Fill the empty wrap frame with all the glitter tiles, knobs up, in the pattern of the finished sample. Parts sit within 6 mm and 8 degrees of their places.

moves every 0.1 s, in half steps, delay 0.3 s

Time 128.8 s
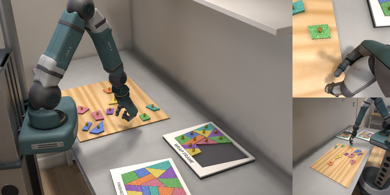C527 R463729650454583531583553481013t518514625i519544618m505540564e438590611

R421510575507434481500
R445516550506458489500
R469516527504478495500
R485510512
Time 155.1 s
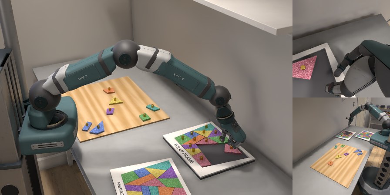C527 R572720574481590538575539446012t519514625i520543617m505540564e480622572

R520520537498488495500
R530532556496482492500
R535538566496482492500
R534536564497482490500
R523526547498488493500
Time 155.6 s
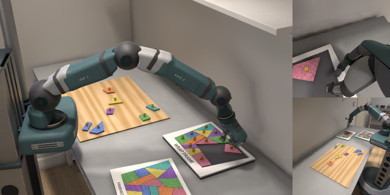C527 R575721578481591537578537449012t519514625i520543617m505540564e481624573

R513516528500494496500
hold
hold
hold
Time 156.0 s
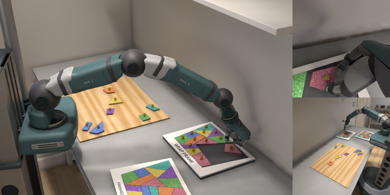C527 R581729590481592533585532458012t519514625i520543617m505540564e485634579

hold
R502510501500498500500
R502522501499498502500
R502528501
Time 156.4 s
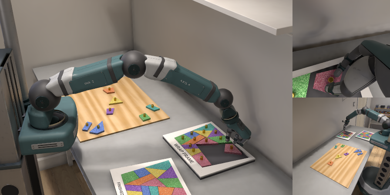C527 R582729591482593533586532459012t519514625i520543617m505540564e485635579

R500528500
R500518500
R498512499
hold
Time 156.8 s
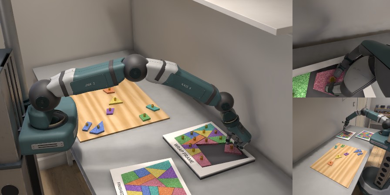C527 R582734592480593532586532460012t519514625i520543617m505540564e486638579

hold
hold
Rt500507500i500498498
hold
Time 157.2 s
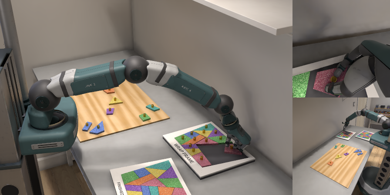C527 R582736591481593532586532460012t519514625i520543617m505540564e486640579

Rt500507500i500498498
Rt501507500i500497498
Rt501508499i500496497
hold
Rt502506499
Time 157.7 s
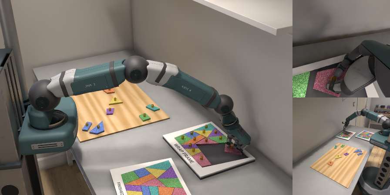C527 R582736591481593532586532460006t519520625i520542616m505540564e486639579

hold
hold
R500492504497494501500
R501486509495486502500
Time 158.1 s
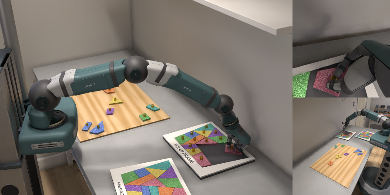C527 R582736591481593532586532460005t520521625i520542616m505540564e486639579

R501482509495482502500
R499484508495484502500
R500488506497490501500
hold
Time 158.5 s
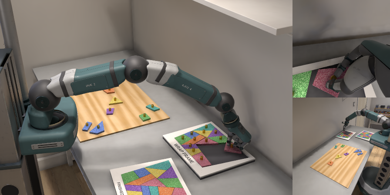C527 R582734592478593529588532464005t520521625i520542615m505540564e486640580

hold
hold
R504500501495488502500t501504500i500498499
R505500504492478504500
R503504503495482502500
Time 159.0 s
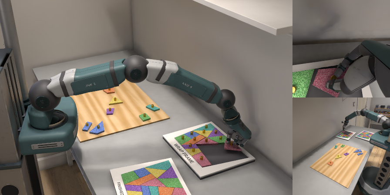C527 R582732593475593526589532469005t520521625i520542615m505540564e486639581

R501510503t500505499
R500510500t499505499
R500512500
R499512497
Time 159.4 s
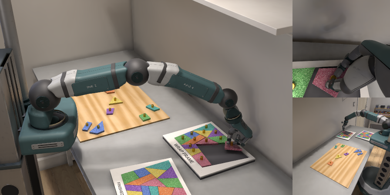C527 R582733594471594520592533477005t521521626i520542616m505540564e487643581

R500510496
R504504500
R507498505
R508498507
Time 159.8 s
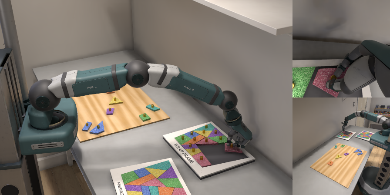C527 R582735594471594519592533478005t520521625i520542616m505540564e487645581

R507500505
R504502501
R503502499
hold
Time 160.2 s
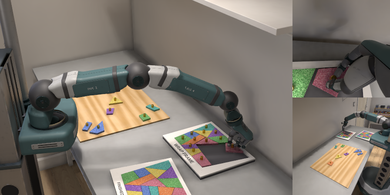C527 R583735594472594519592532478005t520521625i520542616m505540564e488647581

hold
hold
Rt500495500i500501501
Rt501495500
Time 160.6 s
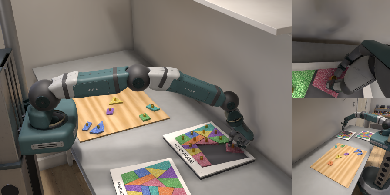C527 R584736594471594519592533478006t520520625i520542616m505540564e488648581

Rt502495500
R500500500t501495500i500501501
Rt499497500
Rt498498500
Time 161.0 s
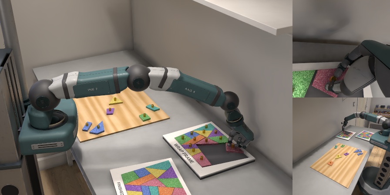C527 R584736594471594519592533478010t520517625i520542616m505540564e488648581

Rt498500500
Rt498500500
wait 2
Rt500501500
R503498499
R503488499i500500501
R500476500500502500500
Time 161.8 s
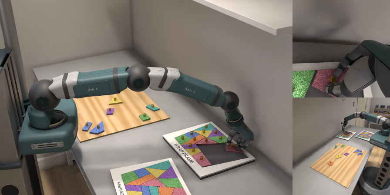C527 R584736594471594519592533478014t518513625i520543617m505540564e488649581

R488464504502504501500
R472462507503508503500
R441476514505518508500
R413492523508526514500
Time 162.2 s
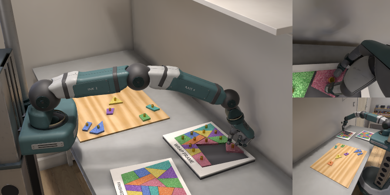C527 R584733594472594520592533477013t518514625i520543618m505540564e488647581

R388500531509534516500
R375502537510538519500
R368504539508538520500
R366504538506538519500
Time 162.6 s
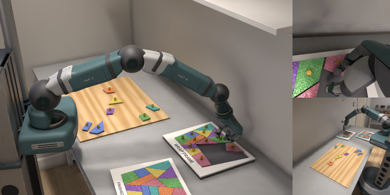C527 R570729598469591529585540466013t518514625i520543618m505540564e483631582

R366502538506536519500
R366502540503536520500
R368502540501534520500
R367502542499532519500
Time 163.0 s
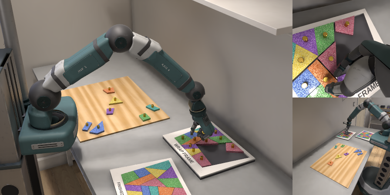C527 R539729608469584544565553445013t518514625i520543618m505540564e471609587

R367500542497530520500
R367500542495528519500
R369500543493524519500
R369500543490522515500
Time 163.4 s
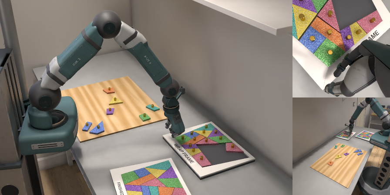C527 R515729615470580551545559434013t518514625i520543618m505540564e463601591

R371498544488518515500
R371498542486516514500
R371498542484512513500
R373496543481506510500
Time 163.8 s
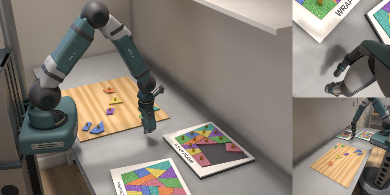C527 R487729624470580552526560424013t518514625i520543618m505540564e453594597

R376496541480502508500
R378496540479498505500
R380496541478494502500
R385498540479490499500
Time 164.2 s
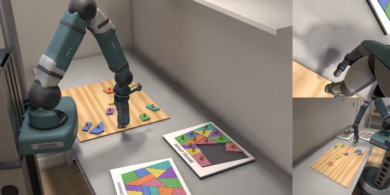C527 R459729633468583545515552416013t518514625i520543618m505540564e441590606

R401504536482490497500
R421512528484490496500
R453516519490494498500
R479516509496496499500
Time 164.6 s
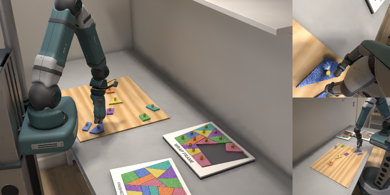C527 R433728642467589530519538409013t518514625i520543618m505540564e427589617

R497510503
hold
hold
hold
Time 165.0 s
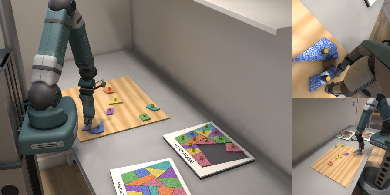C527 R423731645468592523523532408013t518514625i520543618m505540564e419592624

R502500501
hold
R501500503
hold
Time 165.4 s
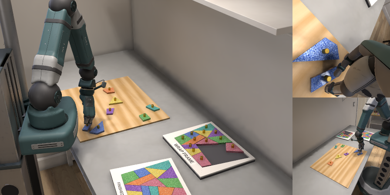C527 R424732645467592524523532408013t518514625i520543618m505540564e420592625

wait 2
R498506499
R496512499
R498516499
R500518500
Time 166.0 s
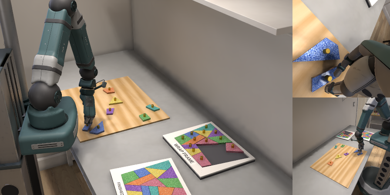C527 R424732645467591524523532408013t518514625i520543618m505540564e420592625

R500516500
R498510499
R500504500
hold
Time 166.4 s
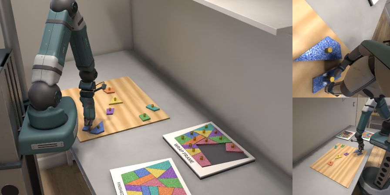C527 R424735645467592524524532408013t518514625i520543618m505540564e420594627

R500500500
hold
hold
hold
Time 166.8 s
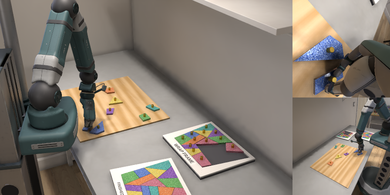C527 R424736645467592524524532408013t518514625i520543618m505540564e421595628

hold
R498500499
hold
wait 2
R502498501500502500500
